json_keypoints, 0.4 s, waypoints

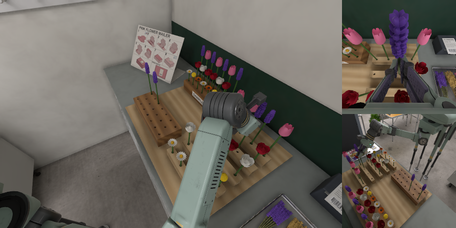R 930 -69 233, 71 1 -71, 1 -100 0, 5. Base. Camera 549 -226 645, 31 60 -74, 88 -47 -2
{"arm": {"points": [844.8, -69.6, 317.9, 929.4, -56.2, 233.0, 929.7, -81.1, 232.9]}, "base": [0.0, 0.0, 0.000]}

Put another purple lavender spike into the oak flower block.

{"arm": {"points": [795.1, 78.8, 338.9, 880.0, 92.3, 254.1, 880.2, 67.0, 254.1]}, "base": [0.0, -0.1, 0.000]}
